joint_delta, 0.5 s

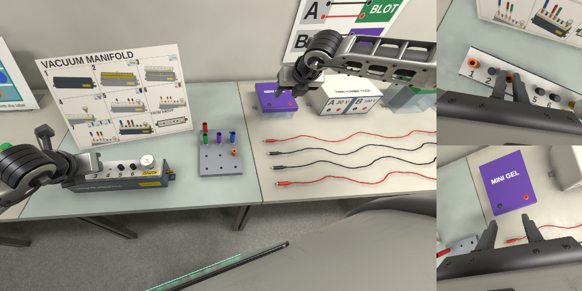R joints 73 71 -85 104 -122 66 61, 497 -388 165, 43 -16 -89, -35 -94 0, 50. L joints 31 55 -51 118 -146 73 52, 451 237 95, 50 -2 -87, -5 -100 -1, 15. Torso joints 474. Base. Head -18 54. Camera 108 -23 538, 56 -18 -81, -31 -95 0

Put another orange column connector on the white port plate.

R501501500501501501500500 L497503501506498500503485 B500500500
